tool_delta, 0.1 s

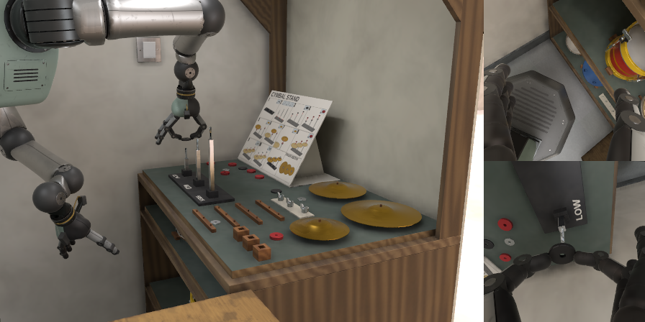R -191 298 1527, -8 98 20, -97 -3 -23, 26, tips 0 -25 129, 23 89 139, 0 19 131, -23 89 139. L -433 554 1224, 20 83 52, 96 -6 -27, 126, tips 0 76 145, 23 -74 147, 0 -74 147, -23 -74 147. Base. Camera 1254, 0 24 97, 100 1 0

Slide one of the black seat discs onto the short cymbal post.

R504500515500500500485t500503498i500501499m500495498r500500500 L500500500 B500500500
